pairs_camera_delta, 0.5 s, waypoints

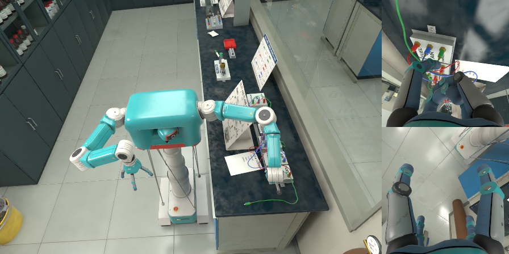R -269 242 1229, 8 66 74, 100 -8 -5, 126, tips 0 -73 123, 72 0 123, 0 72 123, -72 0 123. L 461 274 1373, 28 22 94, -52 85 -4, 0, tips 0 -18 96, 20 0 123, 0 17 67, -20 0 123. Base. Camera 2226, -8 -66 -74

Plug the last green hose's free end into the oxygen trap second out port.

R: position x=+0 y=+0 z=+0 thumb thumb_x=+0 thumb_y=+0 thumb_z=+0 | L: position x=-38 y=+32 z=-32 rotation rx=-18.1 ry=-10.2 rz=+31.7 thumb thumb_x=+0 thumb_y=-5 thumb_z=-10 index index_x=+0 index_y=+0 index_z=+0 middle middle_x=+0 middle_y=+1 middle_z=+10 ring ring_x=+0 ring_y=+0 ring_z=+0 | base forward=+0 left=+0 turn_left=+0.0
